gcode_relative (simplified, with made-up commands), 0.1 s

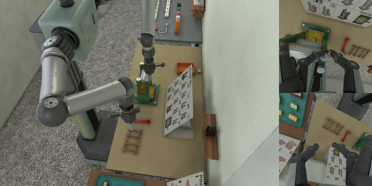R 393 -370 326, 0 0 -100, -46 89 0, 36, tips 0 -28 145, 23 102 129, 0 26 147, -23 102 129. L 445 21 254, 2 0 -100, 16 -99 0, 12, tips 0 22 144, 23 -97 134, 0 -8 142, -23 -94 137. Base. Camera 570 -893 1277, -13 61 -78, 99 16 -5

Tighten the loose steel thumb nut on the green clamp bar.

T1 G91 G1 X-0.3 Y0.1 Z0.2
T2 G91 G1 X-0.3 Y-0.2 Z0.2 A0.0 B0.0 C0.0 S42.4
T2 M100 (thumb) 0.0 -2.3 -0.4
T2 M100 (middle) 0.0 -3.9 0.2
T2 M100 (ring) 0.0 -1.1 -0.6
